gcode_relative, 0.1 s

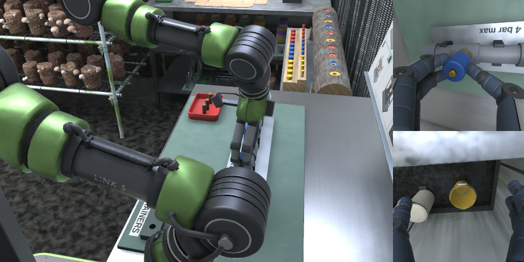R 626 -271 87, 0 0 -100, 100 0 0, 126, tips 0 -75 146, 12 74 147, -12 74 147. L 681 57 113, -7 -30 -95, 19 93 -31, 21, tips 0 18 144, 12 -20 146, -12 -18 146. Base. Camera 728 -549 617, -20 79 -58, 98 21 -4

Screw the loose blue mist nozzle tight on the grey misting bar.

T2 G91 G1 X0.7 Y0.5 Z0.1 A-0.5 B0.1 C-5.7 S5.3
